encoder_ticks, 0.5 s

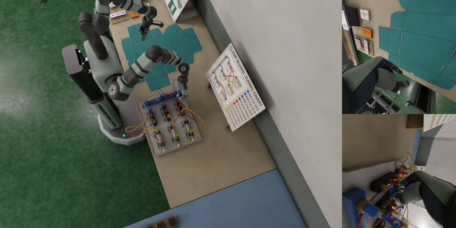R joints 125 -12 10 97 66 -48 30, 398 -291 883, -66 -17 -73, 27 -96 -2, 3, tips 12 29 104, 13 51 105, 6 38 55, -8 36 48. L joints 164 -2 7 121 0 -69 78, 316 150 990, -54 -52 -66, 0 -79 62, 13, tips 13 -22 104, 13 -58 106, 5 -37 62, -9 -34 56. Torso joints 658. Base. Camera 186 -910 2408, 8 33 -94, 94 -34 -4
3474,1914,2156,3146,2801,1497,2384,3,12,29,104,13,51,105,6,38,55,-8,36,48,3918,2023,2130,3422,2044,1259,2932,13,13,-22,104,13,-58,106,5,-37,62,-9,-34,56,658,0,0,2048

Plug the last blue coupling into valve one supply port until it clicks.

3494,1910,2185,3202,2777,1570,2397,0,15,52,94,17,29,95,5,38,54,-8,36,48,3918,2022,2130,3421,2044,1258,2932,13,13,-22,104,12,-58,106,5,-37,62,-9,-34,56,657,0,0,2048
